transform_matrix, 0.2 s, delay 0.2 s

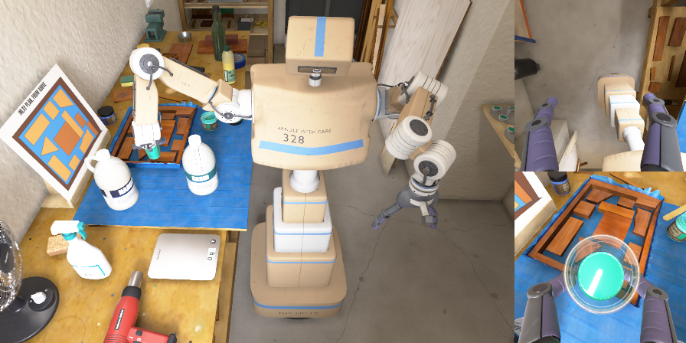R -22 -613 128, -63 -22 -75, -34 94 0, 53, tips 0 -34 146, 0 35 146. L 470 199 283, 0 0 -100, 0 -100 0, 126, tips 0 75 146, 0 -74 147. Base. Camera 1019 -155 1056, -69 -3 -72, -2 100 -3
right matrix: -0.703 -0.336 -0.627 -0.022 -0.251 0.942 -0.223 -0.613 0.666 0.001 -0.746 0.128; gripper: 0.053; thumb: 0.000 -0.034 0.146; index: 0.000 0.035 0.146
left matrix: 1.000 -0.001 -0.005 0.470 -0.001 -1.000 0.002 0.199 -0.005 -0.002 -1.000 0.283; gripper: 0.126; thumb: 0.000 0.075 0.146; index: 0.000 -0.074 0.147
base: 0.000 0.000 0.000

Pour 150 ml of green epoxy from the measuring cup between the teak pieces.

right matrix: -0.643 -0.503 -0.577 -0.098 -0.371 0.864 -0.340 -0.644 0.670 -0.004 -0.743 0.129; gripper: 0.038; thumb: 0.000 -0.026 0.144; index: 0.000 0.022 0.144
left matrix: 1.000 -0.001 -0.004 0.470 -0.001 -1.000 0.002 0.199 -0.004 -0.002 -1.000 0.284
